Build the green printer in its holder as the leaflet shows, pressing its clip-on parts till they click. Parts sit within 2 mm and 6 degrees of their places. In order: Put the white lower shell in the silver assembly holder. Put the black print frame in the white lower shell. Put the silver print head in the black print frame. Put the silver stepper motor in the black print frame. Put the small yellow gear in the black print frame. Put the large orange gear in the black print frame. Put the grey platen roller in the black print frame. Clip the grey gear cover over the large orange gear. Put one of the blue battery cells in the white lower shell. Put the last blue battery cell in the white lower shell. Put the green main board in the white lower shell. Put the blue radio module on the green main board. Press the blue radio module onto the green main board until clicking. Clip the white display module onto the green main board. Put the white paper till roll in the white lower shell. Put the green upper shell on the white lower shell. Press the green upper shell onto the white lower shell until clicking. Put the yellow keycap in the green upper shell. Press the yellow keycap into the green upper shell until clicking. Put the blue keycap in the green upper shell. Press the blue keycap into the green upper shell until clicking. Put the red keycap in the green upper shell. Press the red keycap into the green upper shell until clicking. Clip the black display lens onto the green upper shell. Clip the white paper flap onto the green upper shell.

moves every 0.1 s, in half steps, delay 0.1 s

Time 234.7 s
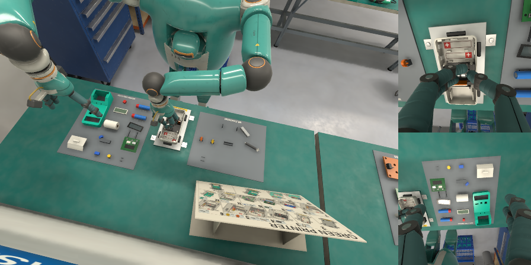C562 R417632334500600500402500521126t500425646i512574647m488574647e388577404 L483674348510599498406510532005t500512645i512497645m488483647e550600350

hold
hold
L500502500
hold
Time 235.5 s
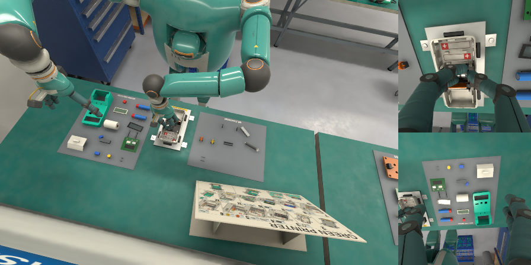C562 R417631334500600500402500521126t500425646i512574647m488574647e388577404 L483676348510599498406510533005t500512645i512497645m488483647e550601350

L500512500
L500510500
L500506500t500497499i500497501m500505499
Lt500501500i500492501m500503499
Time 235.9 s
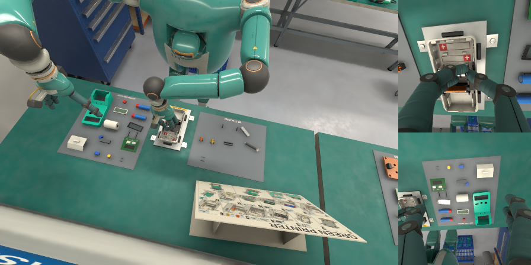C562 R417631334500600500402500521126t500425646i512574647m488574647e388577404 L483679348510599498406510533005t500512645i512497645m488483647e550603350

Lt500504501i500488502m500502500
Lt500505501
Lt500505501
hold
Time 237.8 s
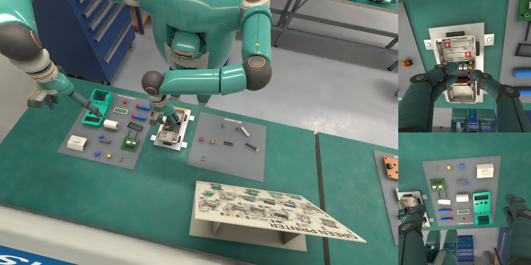C562 R417631334500600500402500521126t500425646i512574647m488574647e388577404 L483672348510599498406510533035t500527649i512475650m488475650e551600350

Lt500533494i500465495m500466495
Lt500517495i500481495m500481495
hold
hold
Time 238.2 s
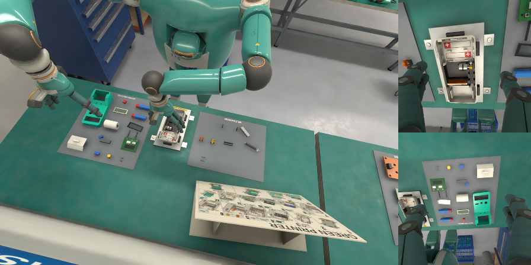C562 R417631334500600500402500521126t500425646i512574647m488574647e388577404 L483672348510599498406510533126t500573647i512428648m488428648e551600350

L520500496500496500500t500497499i500503499m500503499
L543500491500492502500t500488500i500512500m500512500
L566500484501486504500t500488500i500512500
L584500481499482504500t500490500i500512500m500511500
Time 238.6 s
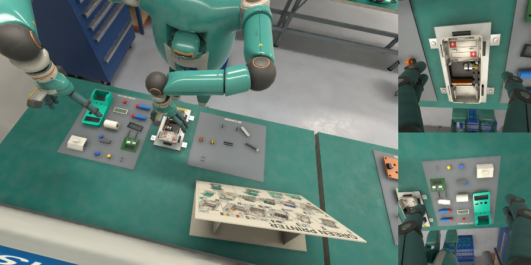C562 R417632334500600500402500521126t500425646i512574647m488574647e388577404 L487673347509600498405509530121t500570646i512432647m488432647e555599349

L600504480499478506500t500493500i500511500m500511500
L608508478501476506500t500495500i500511500m500511500
L608512478501476506500t500495500i500512500m500511500e607494523
L602514479501476506500t500494500i500512497m500511499e598492529
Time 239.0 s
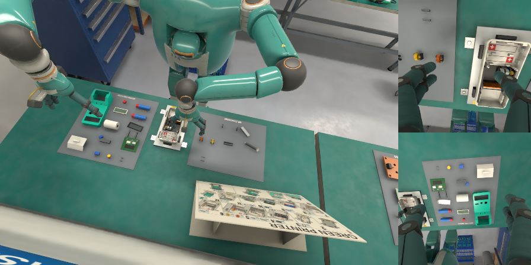C562 R417631334500600500402500521126t500425646i512574647m488574647e388577404 L509673342505600499401505514095t500558646i512447647m488446647e578599351

L588516482501480504500t500493499i500512492m500511494
L573518485500484502500t500492499i500513486m500512489
L553518491500488502500t500491498i500511487m500512485
L535516493500492502500t500491494i500510491m500511489
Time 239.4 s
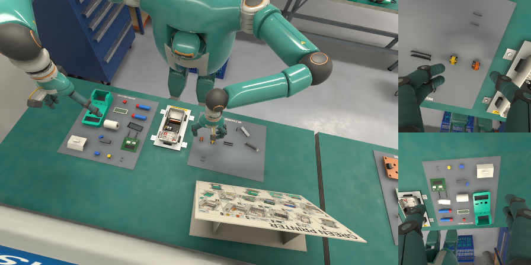C562 R417631334500600500402500521126t500425646i512574647m488574647e388577404 L528677338501600500400501499071t500550645i512463639m488461641e597598357

L517508494500496500500t500490491i500510496m500510494
Lt500490488i500511499m500510498
Lt500489489i500512500m500512500
Lt500491493i500507500m500511500
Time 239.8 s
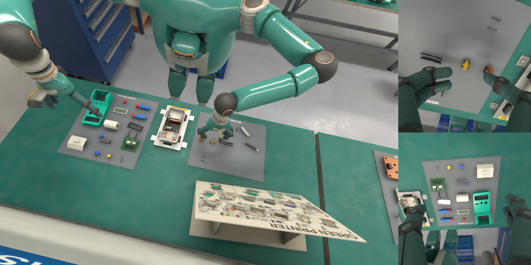C562 R417631334500600500402500521126t500425646i512574647m488574647e388577404 L533679337501600500400501495045t500537636i512476630m488474631e601599359

Lt500493497i500505500m500505500
Lt500494500i500503500m500504500
Lt500495500
Lt500492500
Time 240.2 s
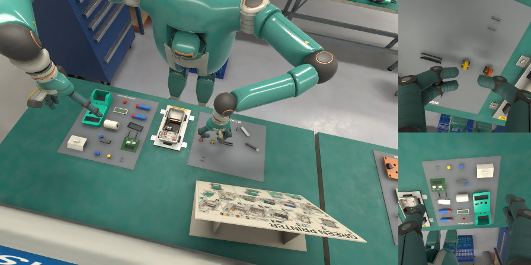C562 R417631334500600500402500521126t500425646i512574647m488574647e388577404 L533679337501600500400501495026t500527629i512484630m488483631e601599359

hold
Lt500494500
L500502500t500495500
Lt500499499i500501499m500501499
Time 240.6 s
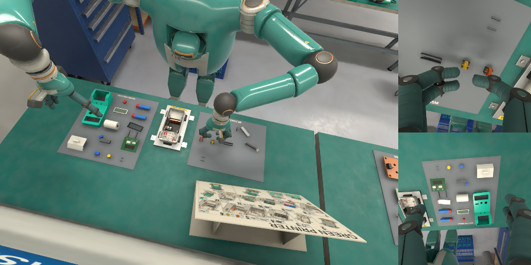C562 R417631334500600500402500521126t500425646i512574647m488574647e388577404 L533679337501600500400501495017t500519630i512485630m488485631e601599359

Lt500498498i500503499m500503499
Lt500500499i500501500m500501500
L500502500t500498500i500501500m500502500
L498516502t500499501i500499501m500499500
L498530502m500499500
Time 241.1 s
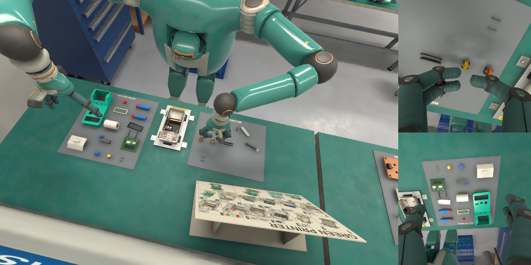C562 R417631334500600500402500521126t500425646i512574647m488574647e388577404 L533679337501600500400501495013t500517628i512487630m488487630e601599359

L500532500
L500526500t500497500i500503500m500503500
L500516500t500495500i500505500m500505500
Li500505500
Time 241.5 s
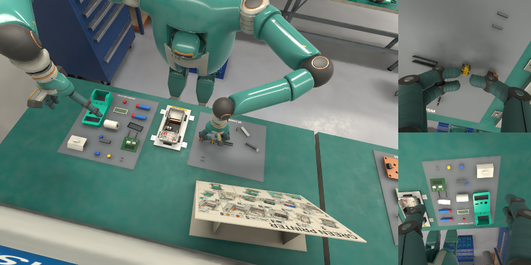C562 R417631334500600500402500521126t500425646i512574647m488574647e388577404 L533686337501600500400501495012t500515629i512487631m488487630e600603358

L500500500t500496500i500505500m500505500
Lt500497500i500505500m500505500
Lt500496500i500505500m500505500
Lt500501500i500501500m500499500
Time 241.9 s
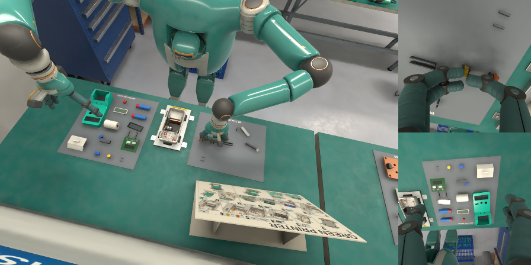C562 R417631334500600500402500521126t500425646i512574647m488574647e388577404 L533686337501600500400501495001t500510629i512492631m488493630e600603358

L500498500t500500499i500501499m500499500
L500496500i500501498
L500492500t500498499i500502499m500502500
L500488500
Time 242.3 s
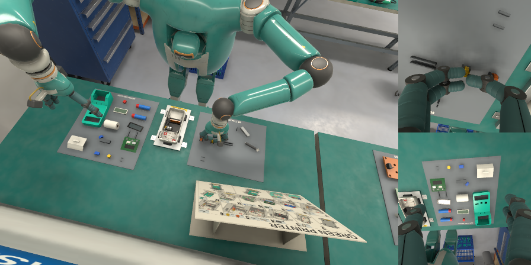C562 R417631334500600500402500521126t500425646i512574647m488574647e388577404 L533686337501600500400501495000t500510629i512493631m488493630e600603358

L500484500
L500482500
L500482500i500503498
L500480500
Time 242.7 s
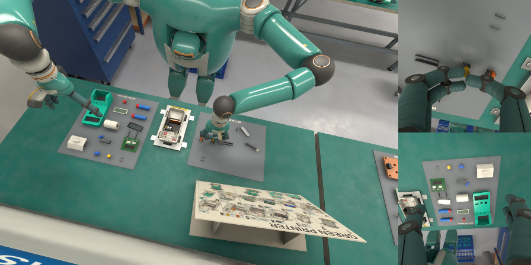C562 R417631334500600500402500521126t500425646i512574647m488574647e388577404 L533683337501600500400501495000t500510629i512492632m488495630e600601359

L500486500
hold
hold
L479494506502500498500
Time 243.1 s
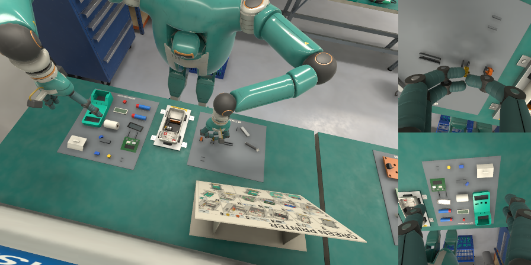C562 R417631334500600500402500521126t500425646i512574647m488574647e388577404 L533680337501600500400501495000t500510629i512492631m488495630e601600359

L456488513505500497500e459494480
L431484520507500496500
L411484526509502496500
L396486531511502496500
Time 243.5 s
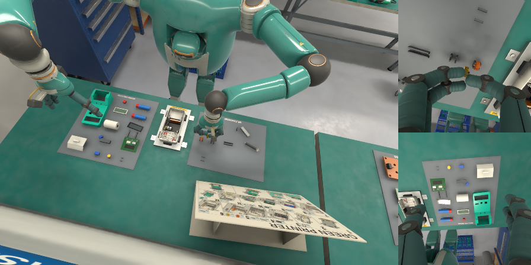C562 R417631334500600500402500521126t500425646i512574647m488574647e388577404 L524677340502600503400503495000t500510629i512492631m488495630e593599355

L389486535513500495500
L387490535514502497500
L391494534512502498500e390508490
L406500529509500496500e402508498
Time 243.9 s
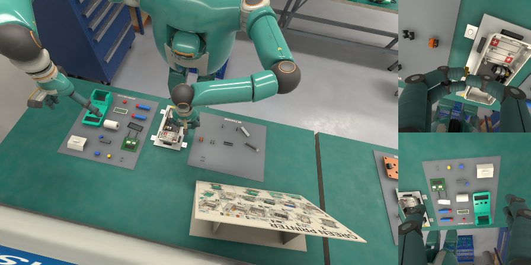C562 R417631334500600500402500521126t500425646i512574647m488574647e388577404 L500675348506599513400506497000t500510629i512492631m488495630e569602349

L423506524508500498500e419512502
L450520516506502499500
L475526507
L492518502
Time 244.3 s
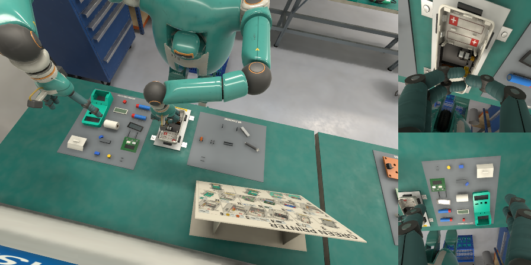C562 R417632334500600500402500521126t500425646i512574647m488574647e388577404 L483676353509598519400509498000t500510629i512492631m488495630e551604349

hold
hold
L500500500
hold
L500502500500498500500
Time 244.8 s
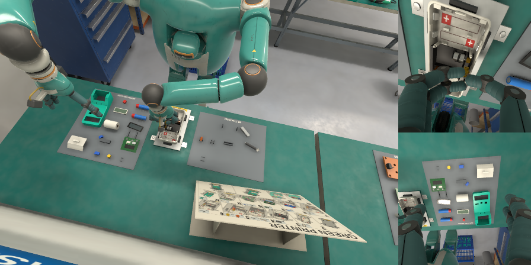C562 R417631334500600500402500521126t500425646i512574647m488574647e388577404 L482679354508598519400509498000t500510629i512492631m488495630e550606350

L498502502500498502500
L500504502500498502500
L500506500
L500510500
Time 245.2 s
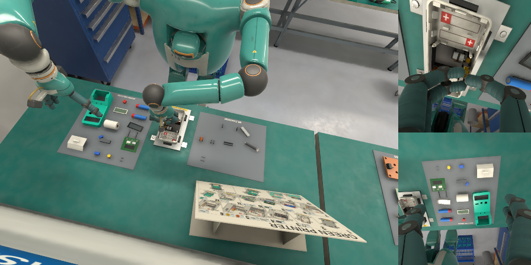C562 R417631334500600500402500521126t500425646i512574647m488574647e388577404 L482679354507598519400508497000t500510629i512492631m488495630e550606350

L500512500
L500512500
L500512500t500499500
L500508500i500501500
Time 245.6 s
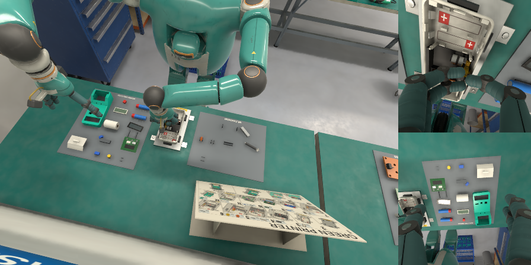C562 R417631334500600500402500521126t500425646i512574647m488574647e388577404 L482682354507598519400508497000t500510629i512492631m488495630e550608350

Lt500501500i500499500m500499500
Lt500503500i500498500m500497500
Lt500504500i500496500m500496500
Lt500505500i500495500m500495500
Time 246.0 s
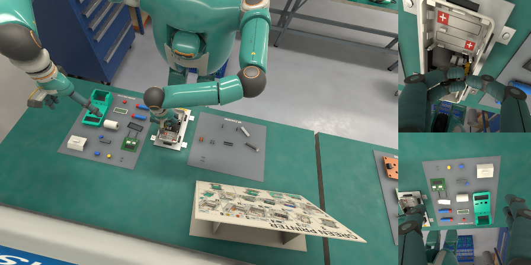C562 R417631334500600500402500521126t500425646i512574647m488574647e388577404 L482682354507598519400508497002t500511629i512491631m488494630e550608350

Lt500506500i500495499m500493500
Lt500506501
Lt500505501
hold
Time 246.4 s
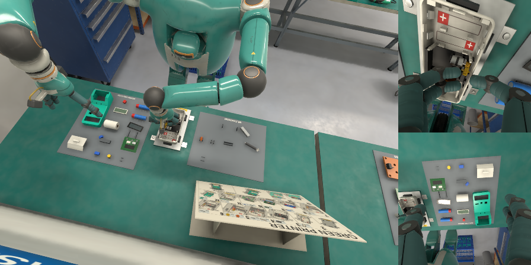C562 R417631334500600500402500521126t500425646i512574647m488574647e388577404 L482682354507598519400508497013t500517629i512486631m488487630e550608350

hold
L500496500t500502502
L500492500t500501502
L500486500t500499501
L500482500t500496499
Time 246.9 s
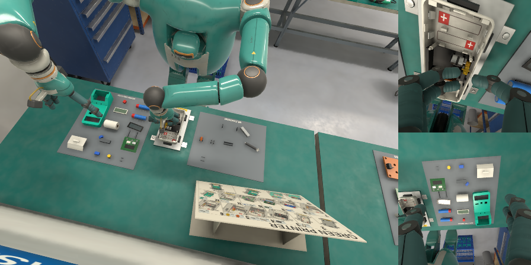C562 R417632334500600500402500521126t500425646i512574647m488574647e388577404 L482682354507598519400508497016t500519630i512486631m488486630e550608350

L498476500
L498474500
L500484500
hold
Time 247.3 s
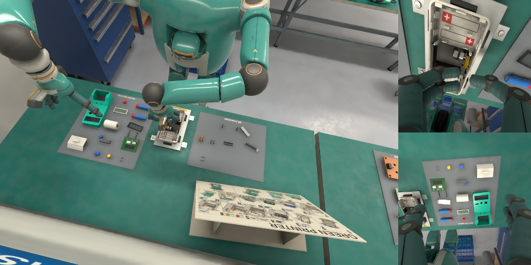C562 R417631334500600500402500521126t500425646i512574647m488574647e388577404 L482677354507598519400508497013t500516629i512486631m488486630e550605350

L500500500
hold
L504498499
L517494494498500500500
L536490487496500501500
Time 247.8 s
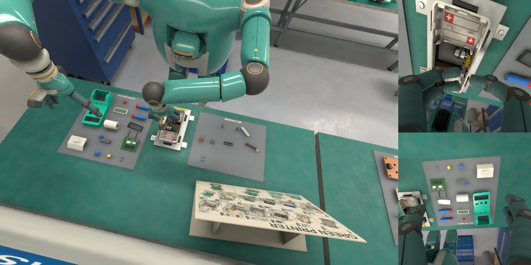C562 R417631334500600500402500521126t500425646i512574647m488574647e388577404 L482676354507598519400508497013t500516629i512486631m488486630e551605349

L563492477491502504500
L586498470487502505500
L601504465487502505500
L605508464487502505500
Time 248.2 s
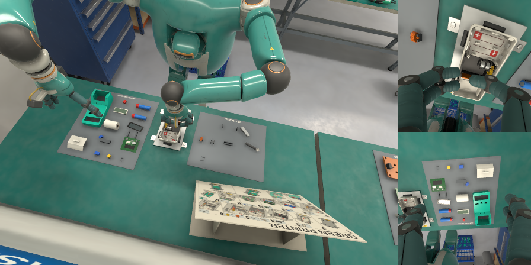C562 R417631334500600500402500521126t500425646i512574647m488574647e388577404 L498675348505599511400505497013t500516629i512486631m488486630e565602349

L594512469487500505500
L576516474489500504500
L557516480492502502500e552494516
L538512486494502501500
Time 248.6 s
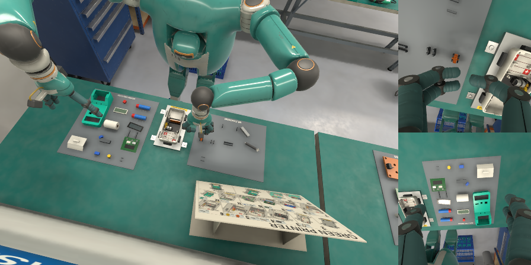C562 R417631334500600500402500521126t500425646i512574647m488574647e388577404 L517678341501600502400501498013t500516629i512486631m488486630e586601353

L519506492
hold
hold
hold
L500518500500498498500
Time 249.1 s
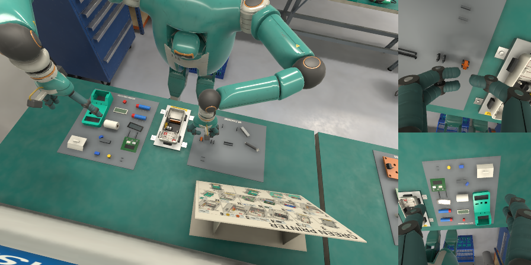C562 R417631334500600500402500521126t500425646i512574647m488574647e388577404 L521679340500600500400500498013t500516629i512486631m488486630e591600354

L500534500500496498500
L498536502
L498526500t500496500i500504500m500504500
L500514500i500505500m500505500
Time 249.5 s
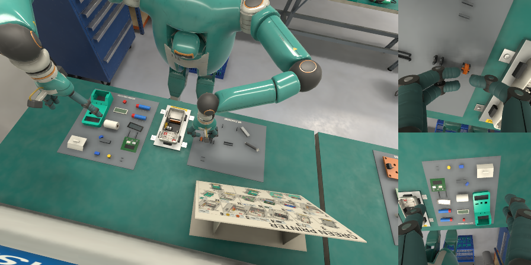C562 R417632334500600500402500521126t500425646i512574647m488574647e388577404 L521684340501600500400501497013t500516629i512486631m488486630e590603354

Lt500496500i500505500
Lt500496500i500505500m500505500
Li500505500m500505500
Lt500496500i500505500m500505500
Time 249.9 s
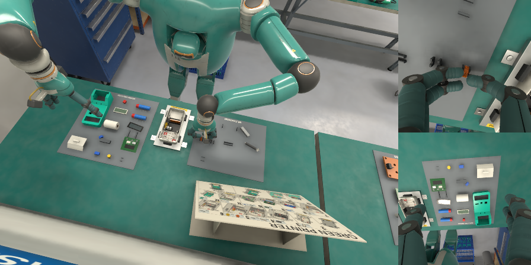C562 R417631334500600500402500521126t500425646i512574647m488574647e388577404 L521686340501600500400501497003t500511629i512491631m488491630e589604354

Lt500500499i500501500m500500499
L500498500i500501499
L500496500i500501498
L500492500t500498499i500503498m500501500
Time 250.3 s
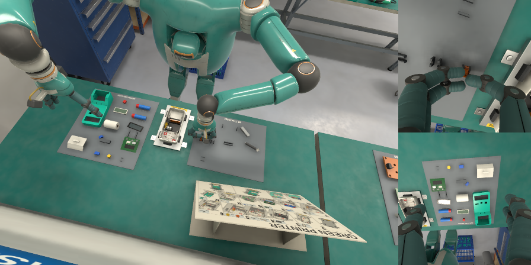C562 R417631334500600500402500521126t500425646i512574647m488574647e388577404 L521686340501600500400501496000t500510629i512492632m488494630e590604354

L500488500t500498500
L500484500
L500482500
L500480500
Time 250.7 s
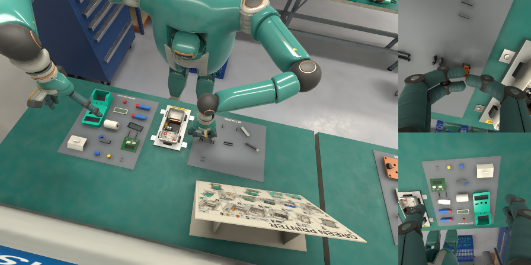C562 R417631334500600500402500521126t500425646i512574647m488574647e388577404 L521683340501600500400501496000t500510630i512492631m488494630e590603354

L500480500
L498488500
hold
L500500500
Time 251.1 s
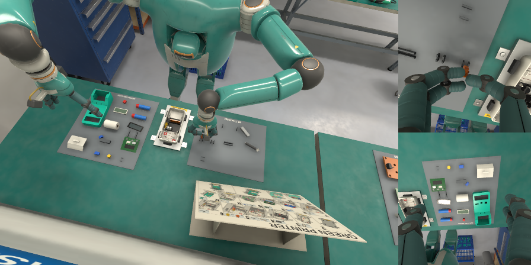C562 R417631334500600500402500521126t500425646i512574647m488574647e388577404 L521680340501600500400501497000t500510630i512492631m488495630e590601354

hold
hold
hold
L485496507
L466490515502500502500
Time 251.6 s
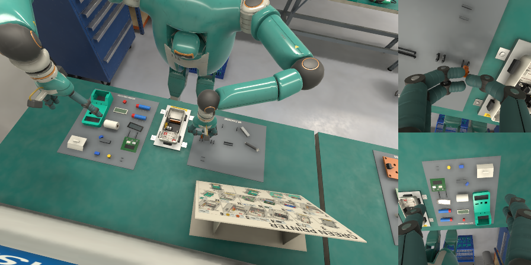C562 R417631334500600500402500521126t500425646i512574647m488574647e388577404 L520680340501600500400501496000t500510630i512492631m488495630e590601354

L450484524505500503500
L437482529507500505500e452494487
L422482536507500505500
L412484540507500505500
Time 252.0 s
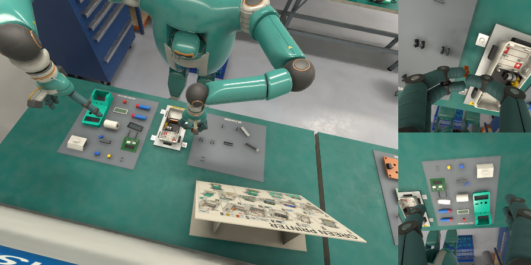C562 R417631334500600500402500521126t500425646i512574647m488574647e388577404 L508676346499600504400499496000t500510630i512492631m488495630e583600352

L415492542509500504500
L418496537507500505500
L429504533507500505500
L444508526505498505500
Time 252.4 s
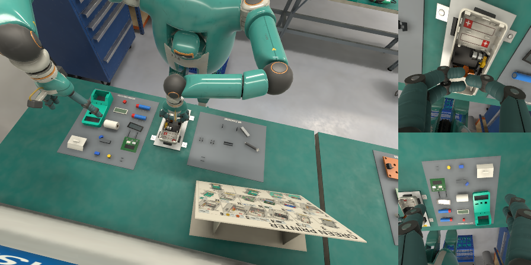C562 R417632334500600500402500521126t500425646i512574647m488574647e388577404 L489674355496599510400496496000t500510630i512492631m488495630e567602349

L465516517503498504500
L483522508
L496516503
L500506500
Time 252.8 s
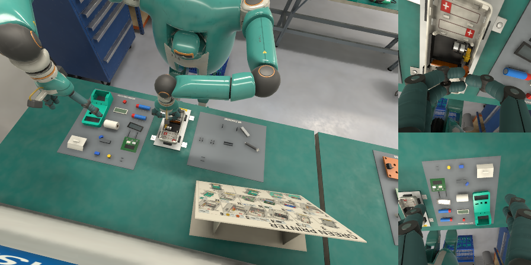C562 R417631334500600500402500521126t500425646i512574647m488574647e388577404 L482678358494599512400495495000t500510630i512492631m488495630e559606349

hold
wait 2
L502502502500500502500
L502504502
L500506500
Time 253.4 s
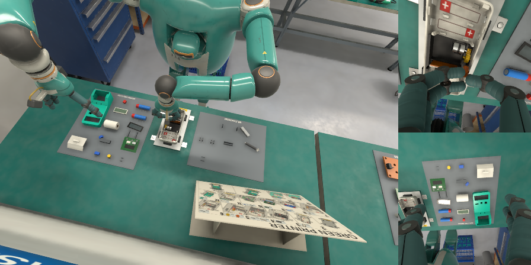C562 R417631334500600500402500521126t500425646i512574647m488574647e388577404 L483679358493599511400494495000t500510630i512492631m488495630e560606349

L500510500
L500514500
L500516500
L500514500i500502499
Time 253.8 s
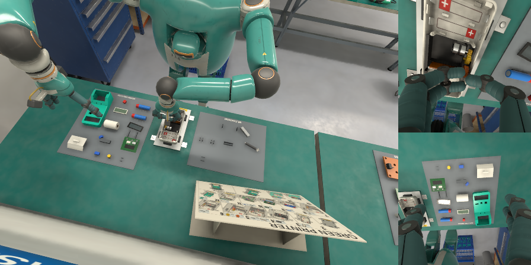C562 R417631334500600500402500521126t500425646i512574647m488574647e388577404 L483681358493599512400493495000t500510630i512492631m488495630e560608349

Lt500499500i500501500
Lt500501500i500499500m500499500
Lt500503500i500498500m500497500
L500500500t500504500i500496500m500496500
